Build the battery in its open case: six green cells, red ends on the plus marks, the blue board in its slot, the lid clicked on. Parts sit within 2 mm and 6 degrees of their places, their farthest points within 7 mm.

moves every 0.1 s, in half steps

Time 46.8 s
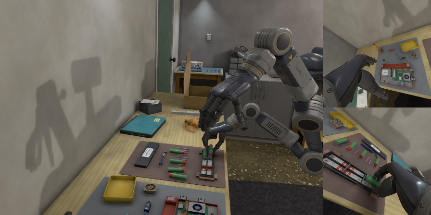C519 R556633507482598504404481520014t515532624i524560626m506561625r489543556l478542551e650628473 L539562407500600500594500535096t515512623i521394624m504394625r487393622l472396602e615565435

R501512496500498500500
R502514498
R502512500
R502508500
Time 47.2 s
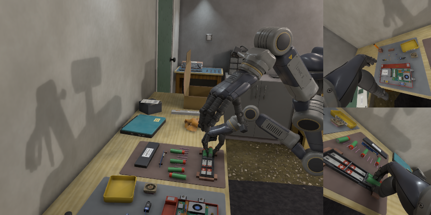C519 R556635507482598504404482520014t515532624i524560626m506561625r489543556l478542551e651627471 L539562407500600500594500535096t515512623i521394624m504394625r487393622l472396602e615565435

hold
hold
R502498498499500496500t502508498i499495499m500496499
R502496498498500490500t501503500i500498500m500499500
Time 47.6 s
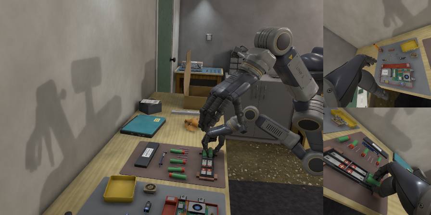C519 R556636507482598503404482520014t515532624i524560626m506561625r489543556l478542551e651627472 L539562407500600500594500535096t515512623i521394624m504394625r487393622l472396602e615565435

R502488500497500488500t500499500i500501500m500501500
R506484501497500488500t500498500i500502500m500502500
R514482499497500488500t500497499i500503499m500503499
R519486496497500488500m500503500
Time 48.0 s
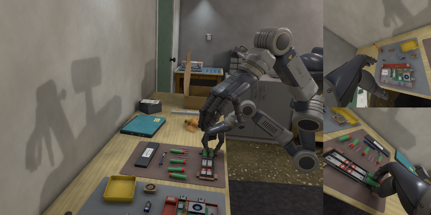C519 R557634507492600501402492520018t515529624i525562626m507563625r489543556l478542551e646630482 L539562407500600500594500535096t515512623i521394624m504394625r487393622l472396602e615565435

R519496496497502486500t500499500i500504500r500500503l501498502
R516504496497502488500i499503500r500499504l500499503
R510516498498500492500r500498507l501498506
R506524499m500501500l500499503
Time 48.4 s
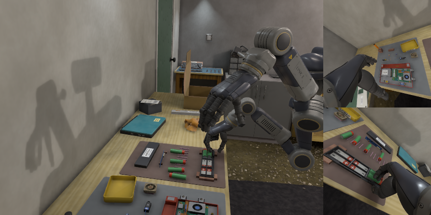C519 R561635506500600499402500521022t515528624i524565625m507565625r490541560l478541554e645630486 L539562407500600500594500535096t515512623i521394624m504394625r487393622l472396602e615565435

R504518499r500500503
Rr500500502l500500502
Ri501504502r500500502
Ri501505502m500503502
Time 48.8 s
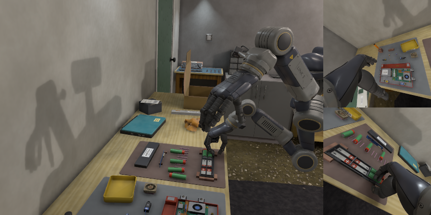C519 R561636506500600500402500520019t515528624i523562624m506563624r490541564l478540557e646630483 L540562406500600500594500535096t515512623i521394624m504394625r487393622l472396602e615565435

Ri501506502l501500501
R500504500i501507502m500504502
R500492500i501508502m500505502
R494478499500496500500i501508502m500505502
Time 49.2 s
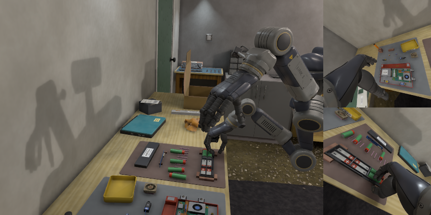C519 R561635506500600500402500520024t515528624i524566626m506567626r490541565l479540558e645630485 L539562406500600500594500535096t515512623i521394624m504394625r487393622l472396602e614565435

R472470492500478500500i501507501m500502501
R452472480500458500500i500499500m500499500l500499501
R444482478500440500500i500497499m500498499r500500501e443484618
R441492476498430500500i499496499m500498499e445474609
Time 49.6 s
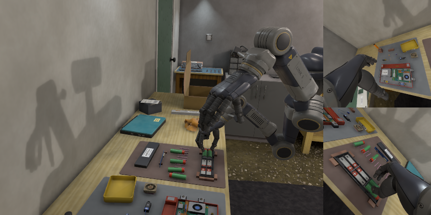C519 R550630502501600500401501485024t515528624i524567626m506566626r490540566l478539559e635629506 L539562407500600500594500535096t515512623i521394624m504394625r487393622l472396602e615565435

R441496476498426502500
R439498475498426502500
R439498475498426502500i500499500
R439498477498426502500
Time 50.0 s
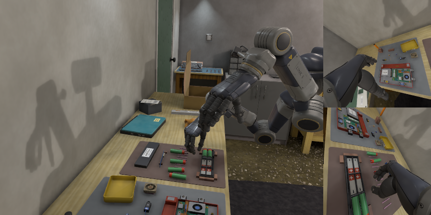C519 R536630497501600500424501435023t515528624i523566626m506566625r490541566l478539559e620620524 L539562407500600500594500535096t515512623i521394624m504394625r487393622l472396602e615565435

R439498477498426502500
R439500477498426502500
R441504476498432502500
R446510478498440502500
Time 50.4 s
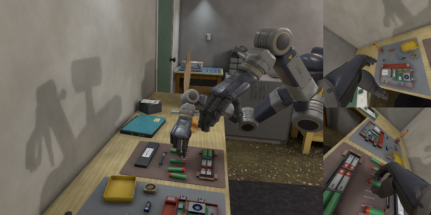C519 R523631492501600500468500405022t515528624i524565626m506566625r490541566l478539559e601607530 L539562407500600500594500535096t515512623i521394624m504394625r487393622l472396602e615565435

R463518484498460502500
R484522491500482500500
R498514498
R502504502500500502500
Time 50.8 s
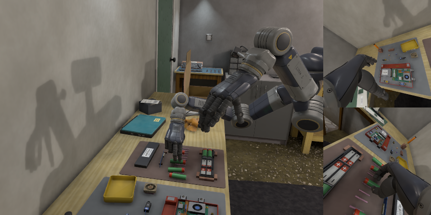C519 R519635491501600500481500402022t515528624i524565626m506566625r490541566l478539559e593602528 L539562407500600500594500535096t515512623i521394624m504394625r487393622l472396602e615565435

hold
hold
R502508498
R502518500
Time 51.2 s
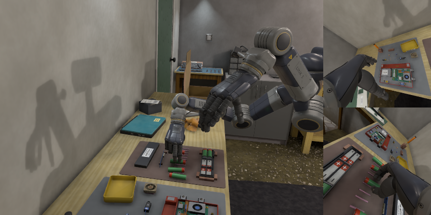C519 R519636491500600500481500402022t515528624i524565626m506566625r490541566l478539559e593603528 L539562407500600500594500535096t515512623i521394624m504394625r487393622l472396602e615565435

R504522499
R504520499
hold
R502502500
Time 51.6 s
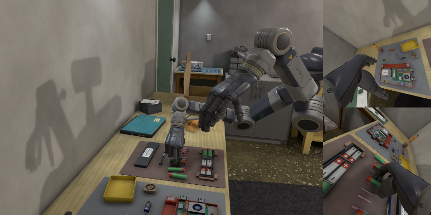C519 R519640491500600500481500402022t515528624i524565626m506566625r490541566l478539559e594604527 L539562407500600500594500535096t515512623i521394624m504394625r487393622l472396602e615565435

hold
hold
Rt500504500i500495500m500496500
Rm500495500
Rt500504500i500494500m500495500
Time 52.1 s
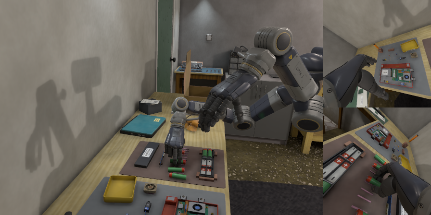C519 R519640491500600500481500402017t515530624i524562626m506563625r490541566l478539559e594604527 L539562407500600500594500535096t515512623i521394624m504394625r487393622l472396602e615565435

Rt500499500i500499500m500495500
Rt500503499i500498499m500499499
Rt501508498i499496499m500498499r500500499l501501499
Rt501513497i499494498m500497498r500500497l501501497
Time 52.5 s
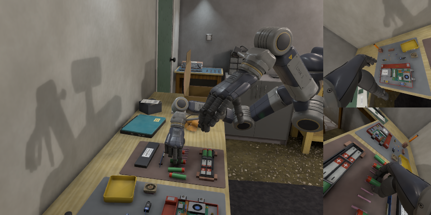C519 R519640491500600500481500402016t515530624i524561626m507561625r490541566l478539559e594604527 L539562407500600500594500535096t515512623i521394624m504394625r487393622l472396602e615565435

Rt501512497m499495498
R503498497t501512497i499493498m499494498r500500497
Rr500500497l501500498e497494505
Rl500500498
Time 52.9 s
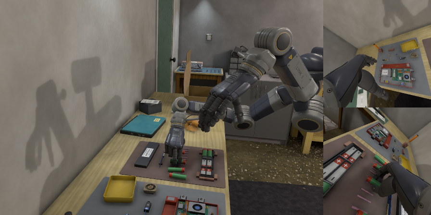C519 R519640491500600500481500402014t515532624i524560626m506561625r490540562l479540556e594604528 L539562407500600500594500535096t515512623i521394624m504394625r487393622l472396602e615565435

Rr500500497l500500498
Rr500501497l500500498
R502496500
R502484500m500495498r500501497l500501498
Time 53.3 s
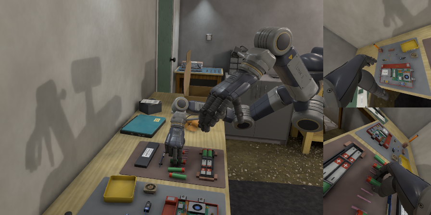C519 R519640491500600500481500402014t515532624i524560626m506561625r490541559l479540553e594603528 L539562407500600500594500535096t515512623i521394624m504394625r487393622l472396602e615565435

R504468499500502500500
R516456498500520500500
R529454500500542500500r500501498l500501499
R537466500500558500500
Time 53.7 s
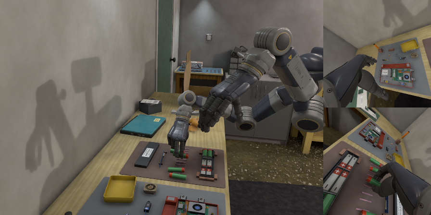C519 R522631491500600500461500408014t515532624i524560626m506561625r490542556l478541552e598606529 L539562407500600500594500535096t515512623i521394624m504394625r487393622l472396602e615565435

R541482499500566500500
R545492498500570500500
R545496498500572500500e565546477
R543498498500572500500
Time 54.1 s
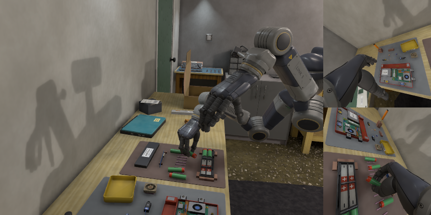C519 R531630491500600500419500441014t515532624i524560626m506561625r490542556l478541551e613617526 L539562407500600500594500535096t515512623i521394624m504394625r487393622l472396602e615565435

R543496498500572500500
R545496498500574498500
R545498498500572498500
R543504498502568500500
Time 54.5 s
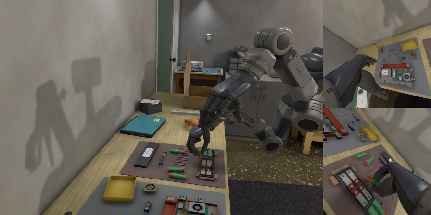C519 R540630491500600499401500485014t515532624i524560626m506561625r490542556l478541551e624625515 L539562407500600500594500535096t515512623i521394624m504394625r487393622l472396602e615565435

R541508499502564500500
R533512499502544498500
R522514499502522498500
R510510500502510500500
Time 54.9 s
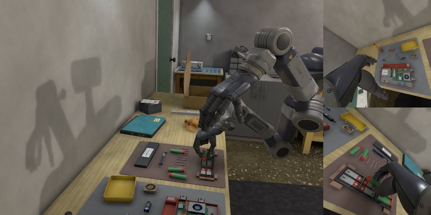C519 R546632491500600500402500520014t515532624i524560626m506561625r490542556l478541551e630629507 L539562407500600500594500535096t515512623i521394624m504394625r487393622l472396602e615565435

R504504499
hold
hold
R504504499
R504512499500500498500
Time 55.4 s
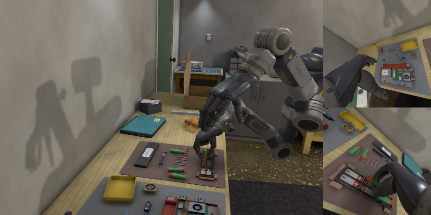C519 R546633491500600500402500521014t515532624i524560626m506561625r490542556l478541551e631629505 L539562407500600500594500535096t515512623i521394624m504394625r487393622l472396602e615565435

R502520500
R502524500
R503514497
R503504497
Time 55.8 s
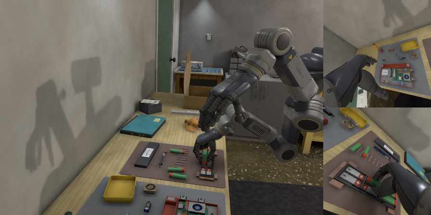C519 R546637491501600500402501521014t515532624i524560626m506561625r490542556l478541551e634630502 L539562407500600500594500535096t515512623i521394624m504394625r487393622l472396602e615565435

hold
hold
R502500500t500506498i500497499m500498499
R502496500t500501500i500501500m500500501
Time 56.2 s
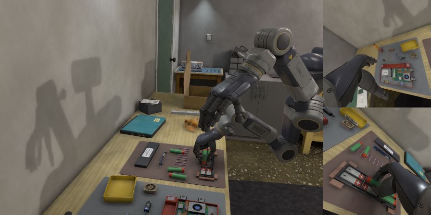C519 R546637491501600500402501521014t515531624i524560626m506560625r490542556l478541551e634630502 L539562407500600500594500535096t515512623i521394624m504394625r487393622l472396602e615565435

R506486499t500499500i500502500m500502500
R508474498t500497500i500503500m500503500e488496519
R516474496t500497500i500503500m500503499e493498514
R521484495500498500500t500497500e506502499
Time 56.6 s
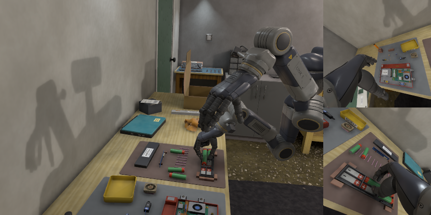C519 R548634491501600500402501521020t515529625i524563626m506563625r490542556l478541551e633629504 L539562407500600500594500535096t515512623i521394624m504394625r487393622l472396602e615565435

R521496495t500499500i500503500m500502500r500500503l500499501e515504486
R516506496r500499503l501498505e518504481
R510516498i500501500r500498507l500499504e523506474
R506522499r500500505e524506470
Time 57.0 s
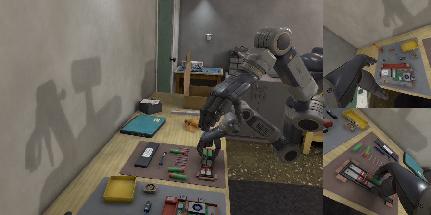C519 R551635490501600500402501520023t515527625i524566626m506565625r490541560l478540555e637630500 L539562407500600500594500535096t515512623i521394624m504394625r487393622l472396602e615565435

R504516499r500499503l500500502e516504480
Rr500500502e508502490
R503514497r500499503
Rr500500502l501500502
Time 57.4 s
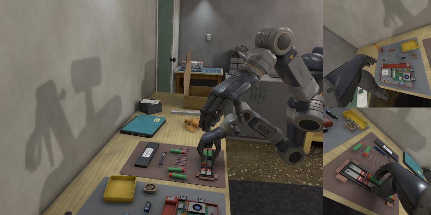C519 R551635490499600500402499520023t515527625i524565625m506565625r490540564l478540557e639630497 L540562406500600500594500535096t515512623i521394624m504394625r487393622l472396602e615565435

R503512497r500500502
R503500497
R500488500499496496500m500501501l500500501e477496534
R485476514500480498500l500499501e462490558
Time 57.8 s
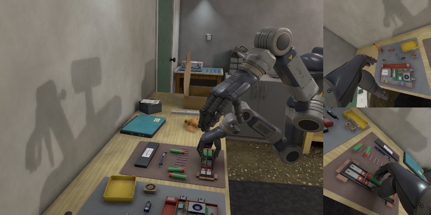C519 R551634490500600499402500519023t515527625i524566626m506565625r490540566l479540558e637630500 L539562407500600500594500535096t515512623i521394624m504394625r487393622l472396602e615565435

R467470528500462500500t500501500
R458480532500444500500
R456490533500434500500
R455496535500430500500
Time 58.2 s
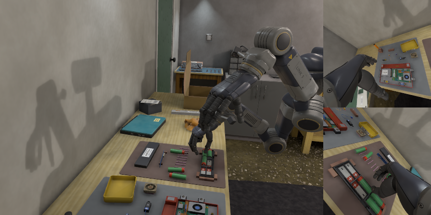C519 R542631497501600500402501481023t515528625i524566626m506566626r490540566l479539559e627625516 L539562407500600500594500535096t515512623i521394624m504394625r487393622l472396602e615565435

R455498535498430500500
R456498533498430502500
R456498533498430502500
R456498533498430502500e437436555
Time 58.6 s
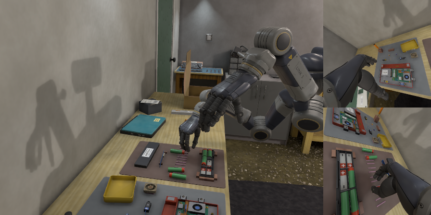C519 R531631505501600500425501434023t515528625i524566626m506566626r490540566l479539559e615616530 L539562407500600500594500535096t515512623i521394624m504394625r487393622l472396602e615565435

R456498533498430502500
R458504532498436500500
R461512527500444500500
R475518518500462502500
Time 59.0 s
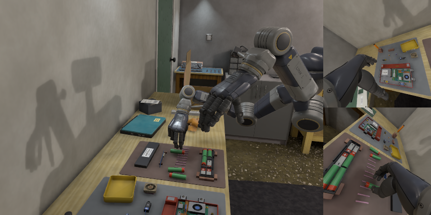C519 R523631511501600499460500408022t515528625i524566626m506566626r490540566l479539559e600601536 L539562407500600500594500535096t515512623i521394624m504394625r487393622l472396602e615565435

R490520509500482502500
R499514504
hold
hold
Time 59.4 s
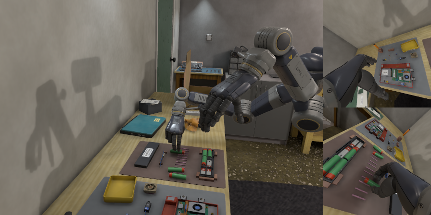C519 R520635513501600500473500404022t515528625i524566626m506566626r490540566l479539559e597599535 L539562407500600500594500535096t515512623i521394624m504394625r487393622l472396602e615565435

hold
R504508499
R504518499
R504522499500498502500
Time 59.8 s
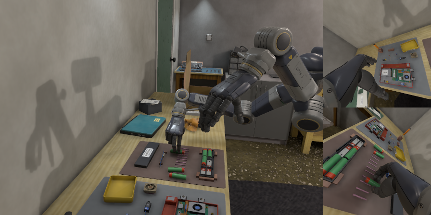C519 R520636513501600500472500404022t515528625i524566626m506566626r490540566l479539559e598600535 L539562407500600500594500535096t515512623i521394624m504394625r487393622l472396602e615565435

R502520498
R502512498500500500500
hold
R504498499
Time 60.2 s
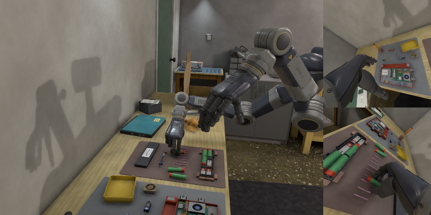C519 R520640513500600500473500404022t515528624i524566626m506566626r490540566l479539559e598601534 L539562407500600500594500535096t515512623i521394624m504394625r487393622l472396602e615565435

hold
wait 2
Rt500505500i500493500m500494500
hold
Rt500505500i500493500m500494500
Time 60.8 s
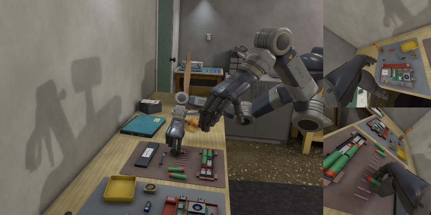C519 R520640513500600500473500404016t515531625i524562626m506562626r490540566l479539559e598601534 L539562407500600500594500535096t515512623i521394624m504394625r487393622l472396602e615565435

Rt500501499i500497499m500498499
Rt501506498i499495498m500497498
Rt501511496i499494497m500495497r500500497l500501498
Rt501513496i499493497m500494497l501500497
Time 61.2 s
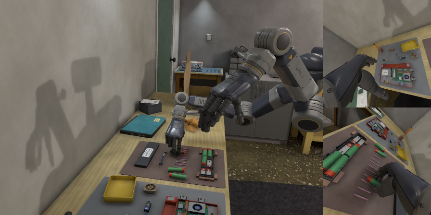C519 R520640513500600500473500404015t515531624i524561626m506561625r490540565l479539559e598601534 L539562407500600500594500535096t515512623i521394624m504394625r487393622l472396602e615565435

Ri499493498r500500497l501501497
Rr500500497l501501498
Rr500500497l501501498
Rl500500498
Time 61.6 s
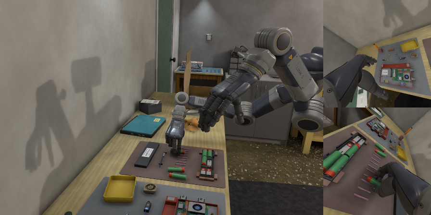C519 R520640513500600500473500404014t515532624i524561626m507561625r490540561l479540555e598601534 L539562407500600500594500535096t515512623i521394624m504394625r487393622l472396602e615565435

Rr500500497l500500498
hold
R502490500r500501497l500501498
R502476500
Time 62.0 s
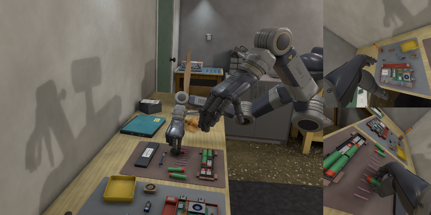C519 R520640513500600500473500404014t515532624i524561626m507561625r490540559l479540553e598601535 L539562407500600500594500535096t515512623i521394624m504394625r487393622l472396602e615565435

R511460493498510502500
R527450482497526503500r499501499l500501499
R541458472497542505500e560544501
R548476467497558507500e579562486
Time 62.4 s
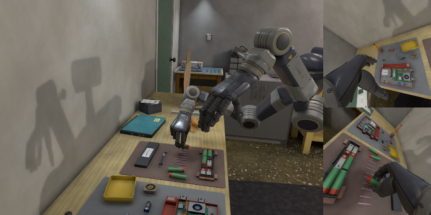C519 R524631510498600499456498410014t515532624i524560626m507561625r490542557l478542552e606606535 L539562407500600500594500535096t515512623i521394624m504394625r487393622l472396602e615565435

R551490464495568507500t502512497r500501499l500500499
R553496461494572508500
R553498461494572510500
R553496461496570509500
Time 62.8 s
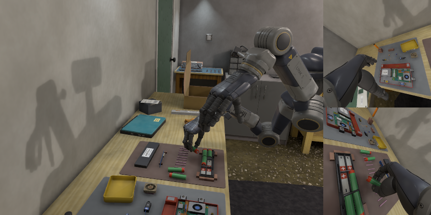C519 R535630502490600498417491445014t515532624i524560626m507561625r490542556l478542551e625622523 L539562407500600500594500535096t515512623i521394624m504394625r487393622l472396602e614565435

R551496462496570509500
R551498462495572507500
R551500462495568507500
R551504464495564507500
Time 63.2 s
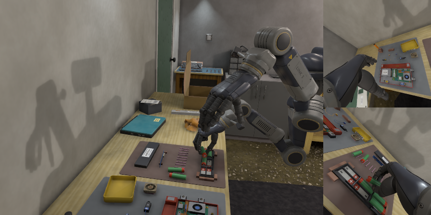C519 R547630493483598501402483501014t515532624i524560626m507561625r490542556l478542551e641631495 L539562406500600500594500535096t515512623i521394624m504394625r487393622l472396602e614565435

R544508469497548505500
R530514479500526502500e551484417
R518516490502512500500e531486446
Re512494479
